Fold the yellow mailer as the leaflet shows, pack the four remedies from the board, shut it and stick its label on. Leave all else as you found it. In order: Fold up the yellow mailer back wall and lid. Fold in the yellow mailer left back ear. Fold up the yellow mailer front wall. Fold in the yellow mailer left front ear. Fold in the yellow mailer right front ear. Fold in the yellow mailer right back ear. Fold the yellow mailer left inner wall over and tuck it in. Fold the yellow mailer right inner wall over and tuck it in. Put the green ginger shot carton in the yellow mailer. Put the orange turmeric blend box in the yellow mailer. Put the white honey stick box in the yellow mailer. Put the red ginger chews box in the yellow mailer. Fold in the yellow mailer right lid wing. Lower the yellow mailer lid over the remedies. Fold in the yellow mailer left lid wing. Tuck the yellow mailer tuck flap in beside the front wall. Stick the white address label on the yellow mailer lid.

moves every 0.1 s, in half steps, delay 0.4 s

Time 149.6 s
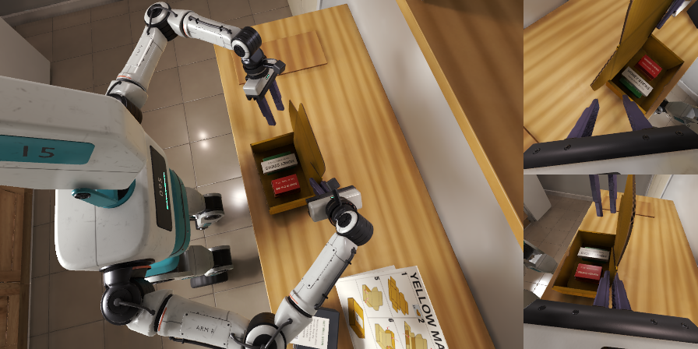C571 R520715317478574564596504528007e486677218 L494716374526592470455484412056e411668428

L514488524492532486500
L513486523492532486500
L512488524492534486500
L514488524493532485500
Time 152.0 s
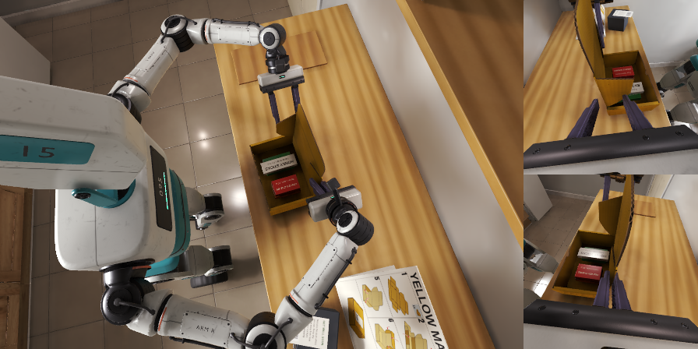C571 R520715317478574563596504529007e486676218 L504715362516574435404496472056e421676425

R494502499503500485500 L497498502503500485500
R488502497508500471500 L490496503508502471500
R482504494510502464500 L483496501510500464500
R482506494510500464500 L482498497510500464500
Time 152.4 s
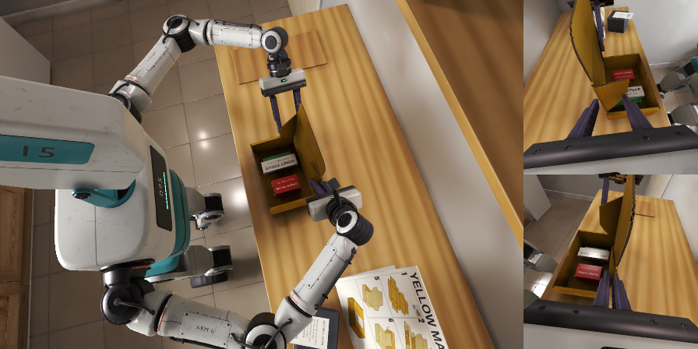C571 R521715317479574564596504528007e486676218 L505715359515574435404496473056e423675424

R485506494509500467500 L479500493509500467500
R486508496509500467500 L479500493509500467500
R483510495509498467500e476504457 L478502495508500465500
R483512495509498467500 L478502495508500465500
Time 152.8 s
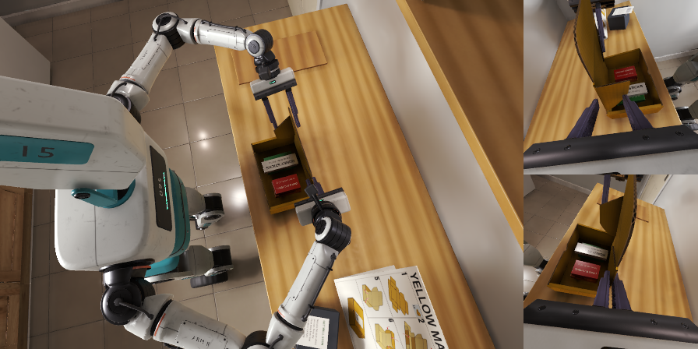C571 R518716316495573568594481527007e483678209 L502715360531573439405518473056e414676428

R483514495509500467500 L477508493509500467500
R485514497509500467500 L478510492509500467500
R488516497509498467500 L479510493510500464500
R488516497508498468500 L479510493508500468500
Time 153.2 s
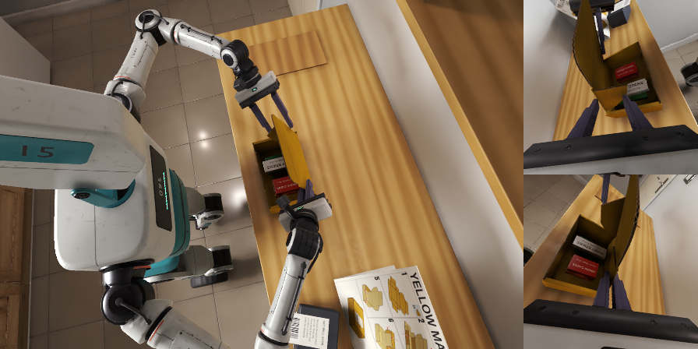C571 R515717315511568572587459525007e478679198 L498715358547568444412541475056e400676431

R492510499503498482500 L485506494505500481500
hold
R501504502
hold
